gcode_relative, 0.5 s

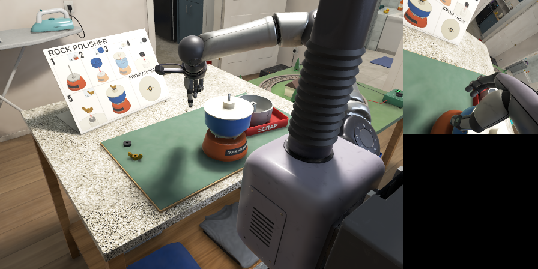R 526 -143 1064, -1 -1 -100, 73 -68 0, 46, tips 13 10 105, 20 68 105, 6 68 105, -8 34 55. Base. Camera -136 346 1471, 66 -53 -54, -61 -79 3

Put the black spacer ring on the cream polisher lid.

G91 G1 X57.6 Y71.6 Z-59.4 A0.2 B-0.2 C22.5 S46.2
